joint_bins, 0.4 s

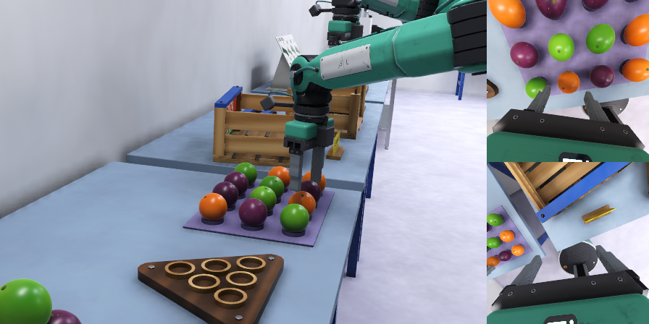R joints 94 10 -82 86 -87 98 -103, 575 52 265, 0 0 -100, 0 -100 0, 110. L joints 98 80 -113 111 85 -75 25, 478 470 87, 0 0 -100, -13 -99 0, 68. Torso joints 681. Camera 70 1473 415, 46 -85 -27, -87 -49 4

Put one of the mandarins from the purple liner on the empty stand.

128 128 128 128 128 128 128 255 123 125 127 124 126 134 128 151 128
